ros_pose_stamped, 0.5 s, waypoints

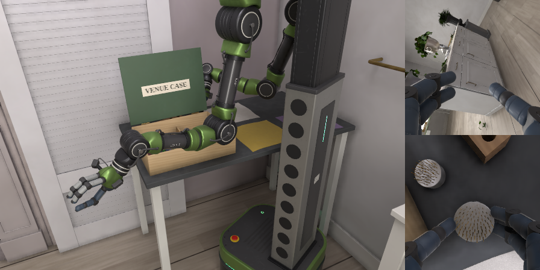R 507 2 45, 16 22 -96, 73 -68 -4, 43, tips 0 -29 145, 12 31 147, -12 30 146. L 193 843 145, 3 98 -21, 30 -21 -93, 44, tips 0 31 146, 12 -30 147, -12 -30 147. Base. Camera -565 1084 715, 62 -63 -46, -73 -68 -4
right_pose: {position: {x: 0.5071, y: 0.0020, z: 0.0449}, orientation: {x: -0.910, y: -0.393, z: -0.115, w: 0.069}}
right_gripper: {position: 0.0429}
right_thumb: {thumb_x: 0.0000, thumb_y: -0.0294, thumb_z: 0.1448}
right_index: {index_x: 0.0115, index_y: 0.0309, index_z: 0.1467}
right_middle: {middle_x: -0.0115, middle_y: 0.0305, middle_z: 0.1465}
left_pose: {position: {x: 0.1926, y: 0.8430, z: 0.1452}, orientation: {x: -0.771, y: -0.113, z: -0.106, w: 0.618}}
left_gripper: {position: 0.0437}
left_thumb: {thumb_x: 0.0000, thumb_y: 0.0310, thumb_z: 0.1455}
left_index: {index_x: 0.0115, index_y: -0.0298, index_z: 0.1465}
left_middle: {middle_x: -0.0115, middle_y: -0.0298, middle_z: 0.1465}
base: {forward: 0.0000, left: 0.0000, turn_left: 0.000}

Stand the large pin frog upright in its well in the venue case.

right_pose: {position: {x: 0.5032, y: -0.0427, z: 0.0699}, orientation: {x: -0.934, y: -0.326, z: -0.136, w: 0.057}}
right_gripper: {position: 0.0282}
right_thumb: {thumb_x: 0.0000, thumb_y: -0.0090, thumb_z: 0.1376}
right_index: {index_x: 0.0115, index_y: 0.0120, index_z: 0.1418}
right_middle: {middle_x: -0.0115, middle_y: 0.0127, middle_z: 0.1417}
left_pose: {position: {x: 0.1926, y: 0.8429, z: 0.1452}, orientation: {x: -0.771, y: -0.113, z: -0.107, w: 0.617}}
left_gripper: {position: 0.0443}
left_thumb: {thumb_x: 0.0000, thumb_y: 0.0309, thumb_z: 0.1455}
left_index: {index_x: 0.0115, index_y: -0.0307, index_z: 0.1469}
left_middle: {middle_x: -0.0115, middle_y: -0.0307, middle_z: 0.1469}
base: {forward: 0.0000, left: 0.0000, turn_left: 0.001}
